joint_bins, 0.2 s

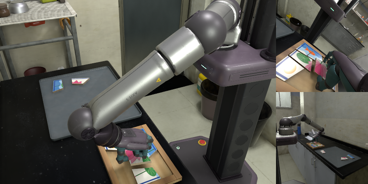R joints -51 81 -45 58 -128 -104 -3, 448 265 38, -12 -2 -99, -98 -17 12, 31, tips 15 15 111, 15 78 111, 6 45 62, -10 43 56, -22 42 51. Torso joints 681. Base. Camera 577 775 623, -22 -80 -56, -96 27 -1

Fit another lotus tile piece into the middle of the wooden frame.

128 128 128 128 128 128 128 41 128 128 128 128 128 128 128 128 128 128 128 128 128 128 128 128 128 128 128
